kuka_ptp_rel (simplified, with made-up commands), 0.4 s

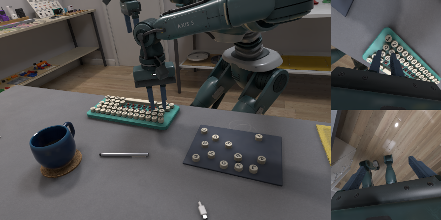R joints 108 46 -88 116 -72 98 -109, 382 -166 187, 0 0 -100, 0 -100 0, 110. L joints 105 51 -112 103 97 -78 120, 460 249 55, 1 0 -100, 94 -33 1, 23. Torso joints 251. Base. Camera 647 794 385, -30 -80 -52, -91 41 -10

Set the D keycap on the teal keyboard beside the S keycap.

R: PTP_REL {A1 0.05, A2 -0.02, A3 0.03, A4 -0.08, A5 0.07, A6 0.06, A7 -0.04}
L: PTP_REL {A1 3.12, A2 12.54, A3 -2.14, A4 1.70, A5 -1.24, A6 -2.64, A7 4.81}
L: GRIP(23.0)
